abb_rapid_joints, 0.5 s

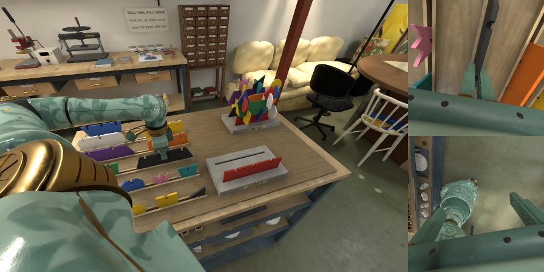R joints 151 63 -124 124 154 -112 91, 354 -289 293, 0 0 -100, 0 -100 0, 110. L joints 116 103 -124 125 108 -98 27, 292 463 66, 0 0 -100, 45 89 0, 6. Torso joints 355. Base. Head 46 41. Camera 118 61 520, 52 54 -66, 72 -69 0
T_ROB_R: MoveAbsJ [151.0,63.0,-123.7,124.2,154.5,-111.8,90.9], vmax, fine, tool0;
T_ROB_R: g_MoveTo 110.0;
T_ROB_L: MoveAbsJ [116.4,102.9,-123.6,124.7,108.0,-97.6,26.9], vmax, fine, tool0;
T_ROB_L: g_MoveTo 5.6;
Set_torso [355.1];
Set_base [0.0,0.0,0.0];
Set_head [46.0,40.9];

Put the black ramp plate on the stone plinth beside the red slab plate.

T_ROB_L: MoveAbsJ [116.1,103.1,-118.5,125.9,113.1,-103.0,29.7], vmax, fine, tool0;
T_ROB_L: g_MoveTo 0.0;
